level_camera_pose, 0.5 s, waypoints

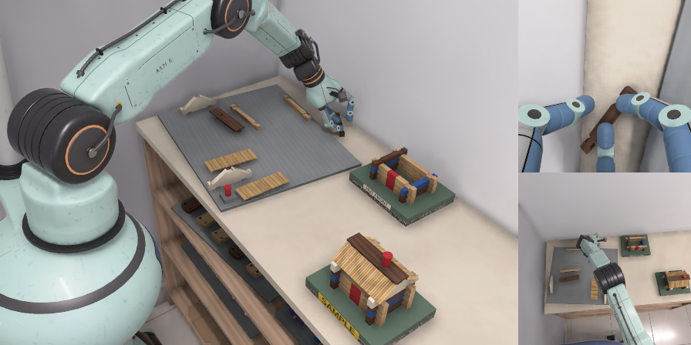R 223 796 1216, 54 84 4, -84 54 -5, 25, tips 0 -20 147, 19 11 147, -18 11 147. Base. Camera 828, 0 63 78, 100 0 0
R556699554554584504416554495025t500500500i500500500m500500500 B500500500

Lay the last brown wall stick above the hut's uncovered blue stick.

R555700551516599506401516495027i501501501
